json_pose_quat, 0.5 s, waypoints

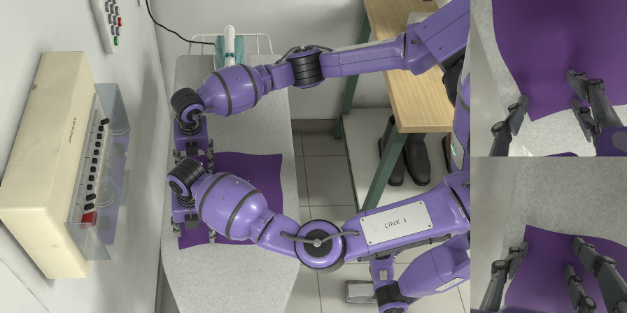R 685 -160 899, 0 0 -100, -100 -7 0, 73. L 677 58 899, 0 0 -100, -100 -7 0, 73. Camera 568 683 2072, 0 -59 -81, -100 1 -1
{"right": {"position": [0.685, -0.160, 0.899], "rotation": [0.001, 0.733, -0.680, 0.001], "gripper": 0.073}, "left": {"position": [0.677, 0.058, 0.899], "rotation": [0.001, -0.732, 0.681, 0.001], "gripper": 0.073}}

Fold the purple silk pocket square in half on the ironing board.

{"right": {"position": [0.674, -0.161, 0.897], "rotation": [0.001, 0.731, -0.683, 0.002], "gripper": 0.063}, "left": {"position": [0.665, 0.057, 0.897], "rotation": [0.000, -0.732, 0.682, 0.002], "gripper": 0.061}}
